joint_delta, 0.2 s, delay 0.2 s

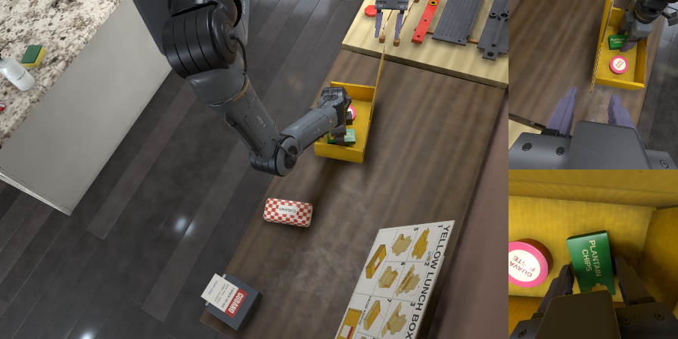R joints 12 11 -64 70 -22 -62 84, 300 -13 826, 10 -1 -99, 0 -100 1, 62. L joints 67 48 -102 81 -47 24 18, 455 214 1043, -13 -58 -80, -97 25 -2, 47. Torso joints 695. Base. Camera 230 -734 2015, -17 45 -88, 98 3 -17

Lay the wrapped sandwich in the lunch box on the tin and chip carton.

R415528642695372354544530 L500501500501500500501500 B500500500
